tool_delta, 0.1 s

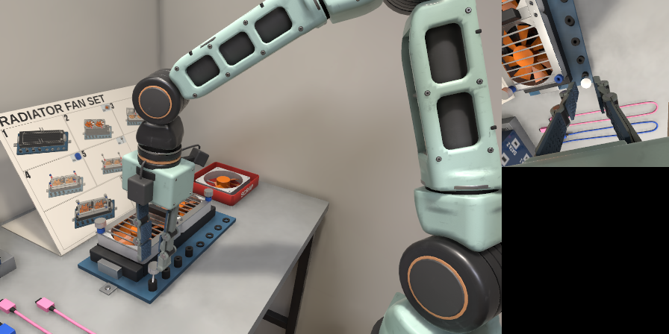R -131 410 505, -7 100 3, 89 8 -44, 30. Base. Camera 505, 4 42 91, 100 -9 0

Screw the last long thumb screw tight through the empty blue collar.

R500501504500500500500
